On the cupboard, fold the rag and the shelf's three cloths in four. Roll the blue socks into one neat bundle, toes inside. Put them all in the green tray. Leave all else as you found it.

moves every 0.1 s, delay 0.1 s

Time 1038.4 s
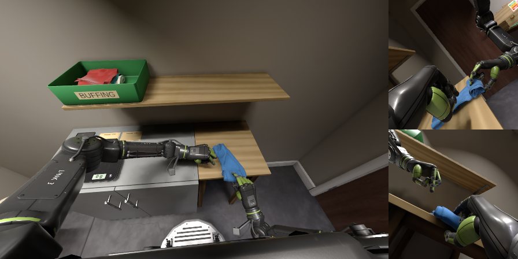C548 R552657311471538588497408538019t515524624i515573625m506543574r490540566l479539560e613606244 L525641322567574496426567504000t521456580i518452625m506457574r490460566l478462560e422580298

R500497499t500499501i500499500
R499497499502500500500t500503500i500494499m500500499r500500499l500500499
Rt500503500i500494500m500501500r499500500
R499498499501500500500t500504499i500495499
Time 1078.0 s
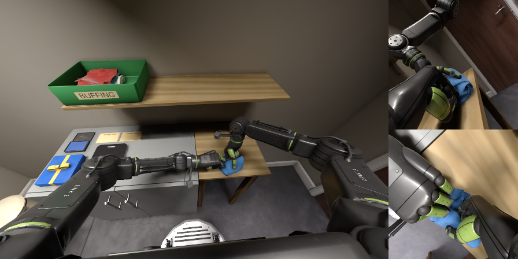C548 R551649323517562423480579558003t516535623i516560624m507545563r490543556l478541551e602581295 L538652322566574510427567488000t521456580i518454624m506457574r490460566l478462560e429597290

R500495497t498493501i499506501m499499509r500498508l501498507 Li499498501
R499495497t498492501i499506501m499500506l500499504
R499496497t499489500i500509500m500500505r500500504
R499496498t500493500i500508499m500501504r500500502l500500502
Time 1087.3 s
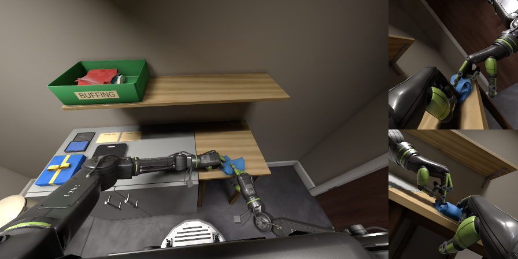C548 R552660318473563573494423564063t515494624i515600625m506544574r490540566l478540559e618600242 L538652323566574510427567488000t521456580i517453624m506457574r490460566l478462560e429597291

hold
R499501499
R499499499i500495501
hold
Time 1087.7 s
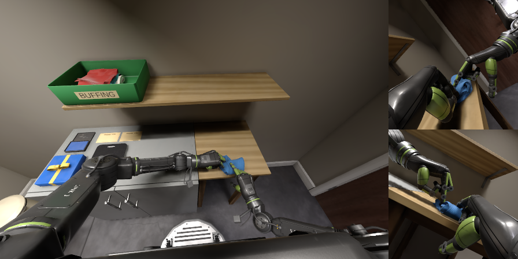C548 R552660318473563573494423564063t515494624i515601625m506544574r490540566l478540559e618601242 L538652323566574510427567488000t521456580i517453624m506457574r490460566l478462560e429597291

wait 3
Ri501495501
hold
L499498499
L497496499
Ri500496502 L495493499
L493489499
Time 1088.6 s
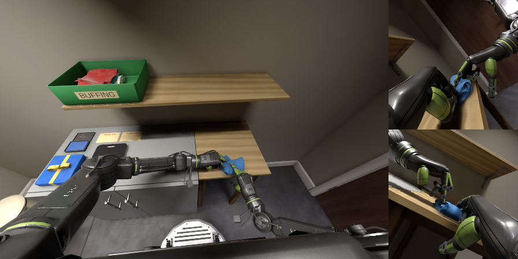C548 R552660318473563573494423564062t515494624i515599625m506544574r490540566l478540559e618600242 L537652323566574510427567488000t521456580i517453624m506457574r490460566l478462560e428596291

Rt500502500 L491487499
R500500498500500500500t500506501i500492501m500500499r500500499l500500499 L490486498
R500500497501500500500t500502500i500497500m500500501r500499500l500499500 L490487498
R500500496502500500500t500504501i500497501m499500500r500500499 L489489498
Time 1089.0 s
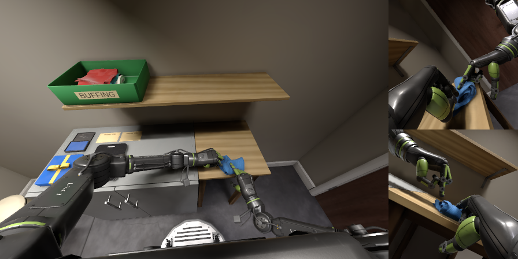C548 R552660318473562573494423563061t515496624i515599626m506544574r490540566l478540559e618600242 L534647323566574510427567488000t521456580i517453624m506457574r490460566l478462560e423593291

R499500495502500501500t500499500i500499500m500500501r500500501 L488490498
R499500495503500501500t500504500i500493501m500500499r500500499l501500500 L487490499
R500500495503500500500t500501499i500497500m501500500r500500501 L487490499
R500500495503500500500t500499500i500502500m500500501 L488491499
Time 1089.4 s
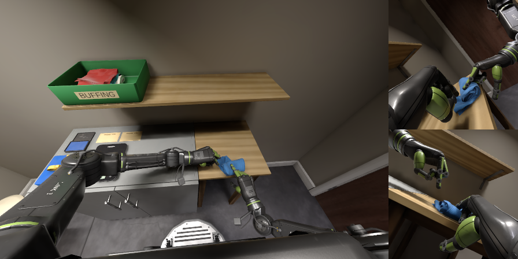C548 R552660317473559576495420560056t515499625i515597626m506544574r490540566l479539559e618601241 L529642322566574510427567489000t521456580i517453624m506457574r490460566l478462560e418590291

R500500496503500500500t500503501i500497501m500500499r500500499l500501499 L489492499
R500500497503500500500t500502500i500501500m499500500r500500499l500501500 L492494499
R500499497503500500500t500507500i500495501m500500498r500500498l500500499 L494496499
R499499496503500500500t500500499i500492499m500500501r500500501l500500501
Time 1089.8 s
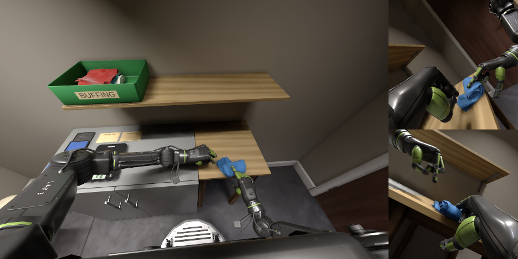C548 R552660315472556578495418557055t515501625i515599626m506544574r490540566l479539559e617602241 L525639322566574510427567489000t521456580i517453624m506457574r490460566l478462560e414587291

R499499496503500501500t500501499i500492499 L499498499
R500499496504500501500t500502500i500493499l500500501
R500499495504500500500t500504500i500499500
R499498495504500500500t500509500i500493501m500500498r500500498l500500499
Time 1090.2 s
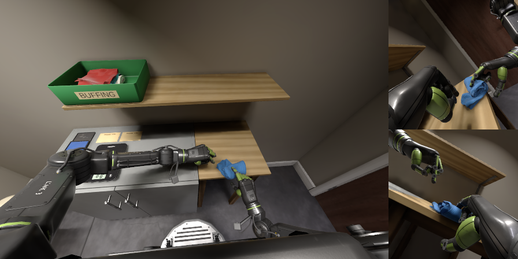C548 R553660314472551581496415552049t515505624i515593625m506544574r490540566l479539560e616604240 L524639322566574510427567489000t521456580i517453624m506457574r490460566l478462560e413587291

R500498496504500500500t500503500i500491501m500499500r499500500l501500500 L499499499
R500497496504500500500t500503500i500489500m500500501
R499497496t500502500i500497500m500500501
R499497497501500500500t500508499i500493500m500500498r500501498l500500498
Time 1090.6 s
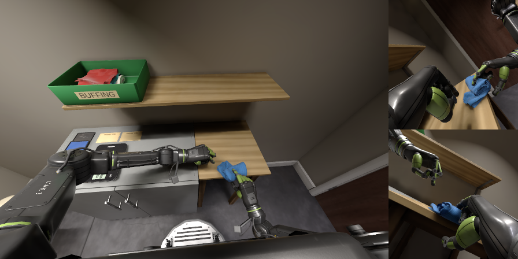C548 R553659313472546584496412547040t515510625i515588626m506543574r490540566l479539559e615605240 L524639322566574510427567489000t521456580i517453624m506457574r490460566l478462560e413587290

R500497497502500500500t500503500i500490500m500501500r501500500l500499500
Rt500503500m500500501l500500501
R499498498501500500500t500502500i500498500m500500501r500500501l500500501
R499498498502500500500t500508499i501494499m500500498r500500498l500501498
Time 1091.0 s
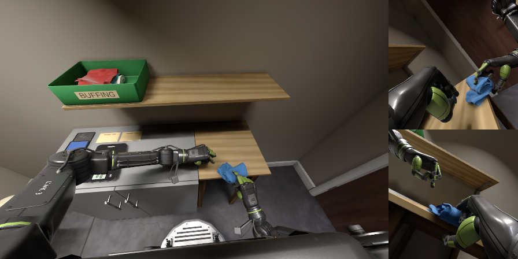C548 R553658312472544585496411545033t515515624i515582626m506544574r490540566l479539559e615605239 L524639322566574510427567489000t521456580i517453624m506457574r490460566l478462560e413587290

R499498498503500500500t500503500i500496500m500501500r499500500l501500500
R500497499503500501500t500502500i500495500m500500501r500500501l500500501
R500497499503500501500t500502500i500495500
R499498499504500500500t500502500
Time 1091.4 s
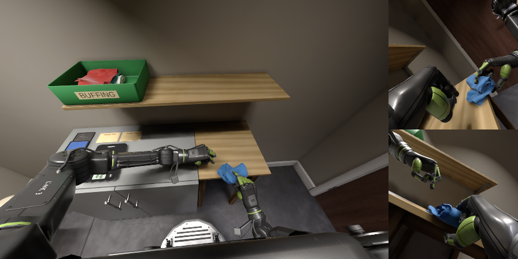C548 R553657311472541586496409542027t515520624i515581625m506544573r490540565l479539559e614605239 L524639322566574510427567489000t521456580i517453624m506457574r490460566l478462560e413587291

R499498499t500503500i500495500
R499498499502500500500i500495500
R500498498503501500500t500503500i500495500
Ri500494500
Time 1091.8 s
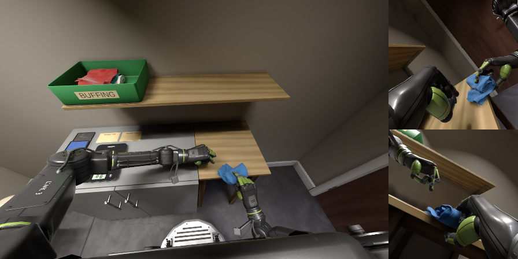C548 R553656311471538588497408538023t515523624i515578626m506543574r490540566l478539560e613606239 L524639322566574510427567489000t521456580i517453624m506457574r490460566l478462560e413587290

R499498499502500500500t500497501i500494500
R499498499t500497500i500493499
Rt500501500i501496499
Rt500507499i501493499m500500499r500500498l501500499
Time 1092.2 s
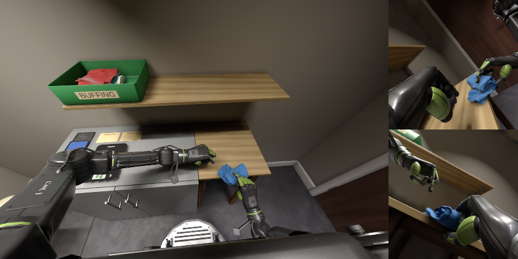C548 R553656311472534590497406535021t515522625i515573626m506543574r490540566l478539560e613607239 L524639322566574510427567489000t521456580i517453624m506457574r490460566l478462560e413587291

Rt500503500i500495500m500500501r499500500l501500500
Rt500502499i500495499m500501500r500500499
Rt500498500i500499500m500500501r500500501
Rt500503500i500495499m500500499r500500499l500500499
R500497500t500508499i501490498m500500497r500500497l500500497
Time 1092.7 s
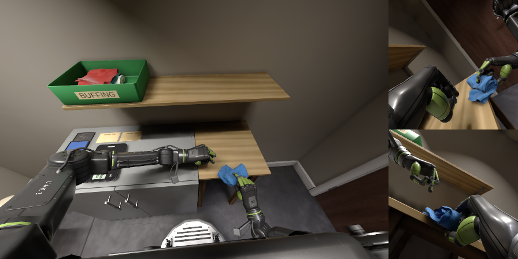C548 R553656311472534590497406535016t515526624i515572626m506543574r490540566l479539560e613607239 L524639322566574510427567489000t521456580i517453624m506457574r490460566l478462560e413587291

R500495500t501511498i502487497m500500497
Rm500500497r500500497l501500497
R499498499t501507498i501491498m500500497r500500497
Rm500500497l501501498
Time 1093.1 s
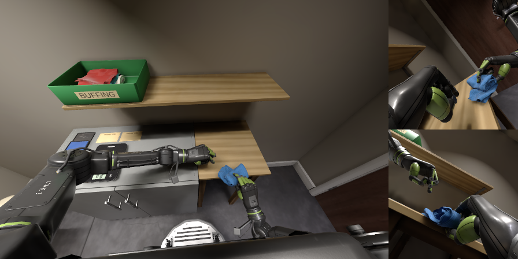C548 R553655311472534590497406535007t516532623i516566625m506543570r490540563l479539557e613606239 L524639322566574510427567489000t521456580i517453624m506457574r490460566l478462560e413587291

Ri500491498m500500497r500500497l500500498
Rm500500497l500500498
Rt500506499i501490498m500500497r500501497l500500498
R499499499l500501498
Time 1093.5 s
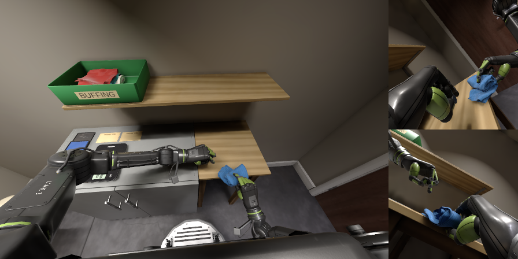C548 R553655311472534590497406535006t516533623i515566625m507543566r490540559l479540553e613606239 L524639322566574510427567489000t521456580i517453624m506457574r490460566l478462560e413587291

Rm500501498
Rt500508498i501489497r500501499l500501499
Ri502489497m500501499l500501499
Rr499501499
Rr499501499
Rr500501499
Rr500501499
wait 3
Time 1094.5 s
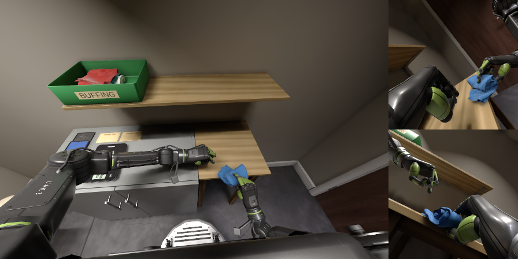C548 R553655311472534590497406535006t515534623i516565625m507545563r490543556l478542551e613606239 L524639322566574510427567489000t521456580i517453624m506457574r490460566l478462560e413587291

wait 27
R499498499499501500500 L499500499
R498496500497503499500 L498500498500499499500
R498495500496504498500 L498500497
R498494500496504498500 L498501497501499499500
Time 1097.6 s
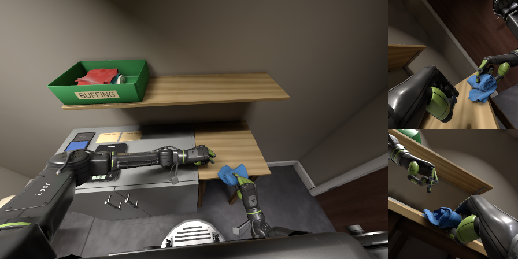C548 R553654311474537589498407537006t515533623i516565625m507545563r490543556l478542551e614606238 L524639322566574510427567488000t521456580i517453624m506457574r490460566l478462560e413588290

R499494500495505498500 L498502498501499498500
R499494501494506497500 L497502497500499498500
R498493501494505497500 L496502498500499498500
R498494501493505498500 L497502497500499498500
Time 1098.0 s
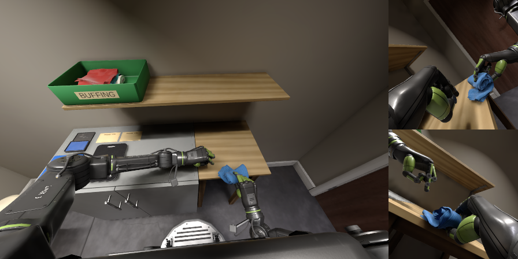C548 R552652312483546587497411546006t515533623i516564625m507545563r490543556l478542551e615604237 L523640321568572512429569487000t521456580i517453624m506457574r490460566l478462560e412590288

R498494501493504498500 L497502497501498498500
R498494501493503497500 L497502496501498498500
R499494501492503497500 L497503496500499498500
R499494502490504498500 L498502496500499498500
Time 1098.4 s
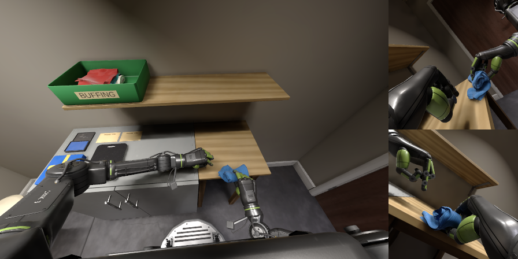C548 R552651313490556582497417556006t515533623i516564625m507545563r490543556l478542551e617603236 L522642320570570514431571486000t521456580i517453624m506457574r490460566l478462560e411593285

R499494502489504498500 L497502497501499498500
R499493503488503497500 L497502497501499498500
R499493504487503497500 L497502498500499498500
R498493504487503497500 L498501498
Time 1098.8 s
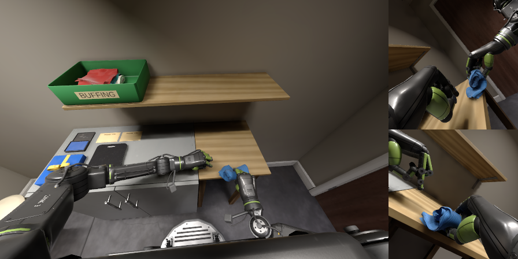C548 R552649314497571571498429571006t515533624i516564625m507545563r490543556l478542551e619600236 L521643320572568515433573486000t521456580i517453624m506457574r490460566l478462560e410596282

R498493504486503497500 L499501498500499499500
R499493505485503497500 L499500498
R499494505484503497500
R499495505484502497500
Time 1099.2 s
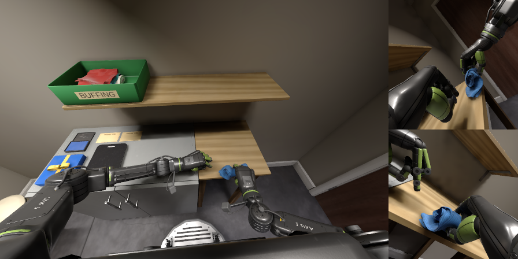C548 R552647315502583556499444583006t515533624i516564625m507545563r490543556l478542551e620599239 L521644319572567516434574485000t521456580i517453624m506457574r490460566l478462560e410598280

R499495505484502497500
R499496505484502497500e498500520
R499497504484501498500e497499522
R499497504485501498500
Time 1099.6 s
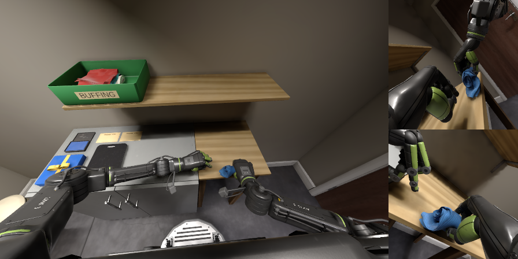C548 R552647317508594534500466594006t515533624i516564625m507545563r490543556l478542551e619600246 L521644319572567516434574485000t521456580i517453624m506457574r490460566l478462560e410598280

R499498504486501498500
R498498504486500498500
R499499505485500497500
R499500505484500497500 L499499499
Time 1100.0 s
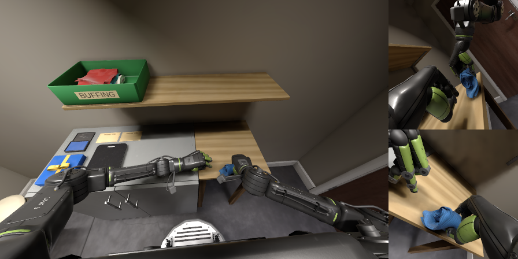C548 R552646318511599509500491600006t515532624i516563625m507545563r490543556l478542551e617600254 L521643319572567516434574485000t521456580i517453624m506457574r490460566l478462560e410598280

R499500505484500498500
R499500505484500498500
R499500505483500498500
R499500506483500497500
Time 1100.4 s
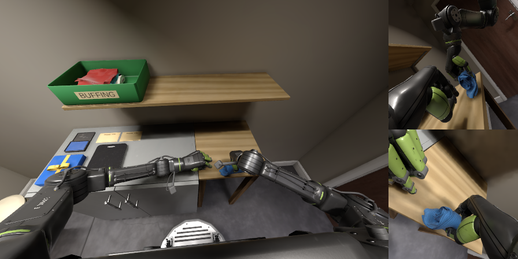C548 R552647320514598484500516599006t515532624i516563625m507545563r490543556l478542551e612601263 L521643319572567516434574485000t521456580i517453624m506457574r490460566l478462560e410598280

R499501506483500497500
R499501506483500498500
R499501505484500498500
R499501505484500498500
